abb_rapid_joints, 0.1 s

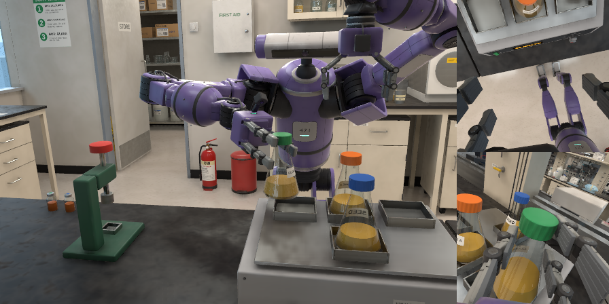R joints 107 85 -78 125 7 -29 -92, 681 -58 1155, 80 57 -17, 59 -80 8, 44. L joints 153 68 -93 91 -57 101 -124, 549 116 1249, 0 0 -100, 0 -100 0, 128. Torso joints 407. Camera 1524 -11 1390, -94 -19 -27, -18 98 -3
T_ROB_R: MoveAbsJ [107.1,85.1,-78.1,125.2,7.5,-28.7,-92.4], vmax, fine, tool0;
T_ROB_R: g_MoveTo 44.2;
T_ROB_L: MoveAbsJ [152.8,68.1,-92.5,91.3,-56.8,101.4,-124.1], vmax, fine, tool0;
T_ROB_L: g_MoveTo 128.0;
Set_torso [406.8];

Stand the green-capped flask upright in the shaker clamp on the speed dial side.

T_ROB_R: MoveAbsJ [108.4,83.3,-79.5,124.5,6.1,-26.7,-91.7], vmax, fine, tool0;
T_ROB_R: g_MoveTo 35.5;
